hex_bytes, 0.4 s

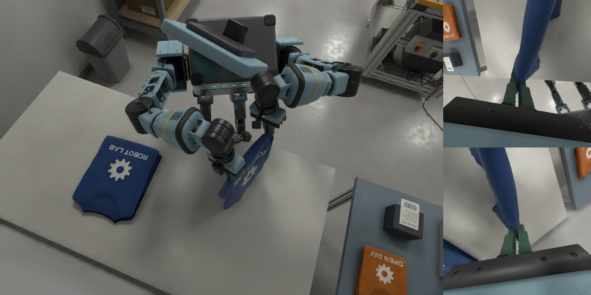R 63 808 275, 23 95 -21, 73 -31 -61, 7. L 201 808 443, 25 95 -19, -74 31 60, 7. Base. Camera 1159, 3 91 42, 100 -4 0

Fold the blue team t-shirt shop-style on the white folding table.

7AF7CA71C719758991F258696DB7928EE8A2998F0F800800800
